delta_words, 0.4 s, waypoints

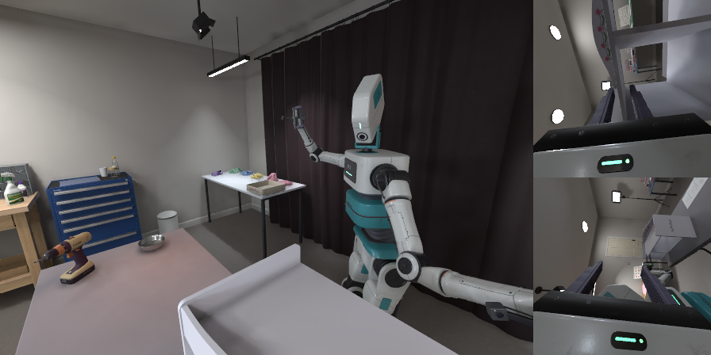R 183 -52 1254, -5 1 -100, 9 100 0, 90. L 327 343 171, -78 0 -63, 0 100 0, 36. Base. Camera 703, -1 22 98, 100 3 0

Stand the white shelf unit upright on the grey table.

R right 0 tipaway 0 L right 65 away 53 cw 2 B500500500
